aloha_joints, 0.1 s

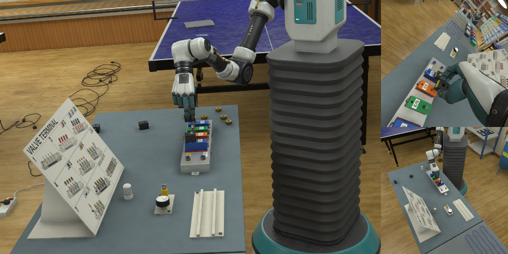R joints 32 8 97 26 -93 -22, 565 -220 146, 0 1 -100, 87 50 1, 22, tips 15 29 124, 24 66 125, 6 66 125, -10 42 56, -22 42 51. Torso joints 372. Base. Camera 2030 822 795, -76 -54 -36, -55 83 -9
[0.557, 0.137, 1.690, 0.447, -1.629, -0.391, 0.23, 0.015, 0.029, 0.124, 0.024, 0.066, 0.125, 0.006, 0.066, 0.125, -0.010, 0.042, 0.056, -0.022, 0.042, 0.051, 0.372, 0.000, 0.000, 0.000]

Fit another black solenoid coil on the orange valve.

[0.550, 0.136, 1.683, 0.444, -1.617, -0.398, 0.07, 0.019, 0.061, 0.110, 0.022, 0.049, 0.119, 0.005, 0.049, 0.118, -0.010, 0.042, 0.056, -0.021, 0.042, 0.051, 0.372, 0.000, 0.000, 0.000]
